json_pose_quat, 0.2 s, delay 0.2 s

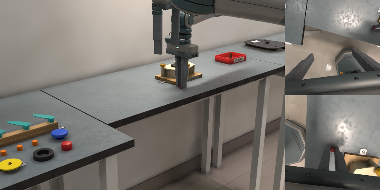R 608 -10 17, 0 0 -100, 92 -39 0, 14. L 559 259 229, 0 0 -100, 0 -100 0, 128. Camera 91 1384 491, 42 -85 -33, -90 -44 -1
{"right": {"position": [0.608, -0.010, 0.017], "rotation": [0.001, 0.835, 0.550, -0.001], "gripper": 0.014}, "left": {"position": [0.559, 0.259, 0.229], "rotation": [0.000, -1.000, 0.000, 0.001], "gripper": 0.128}}

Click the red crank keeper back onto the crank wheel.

{"right": {"position": [0.615, -0.019, 0.046], "rotation": [0.001, 0.835, 0.551, -0.001], "gripper": 0.001}, "left": {"rotation": [0.001, -1.000, 0.000, 0.000]}}
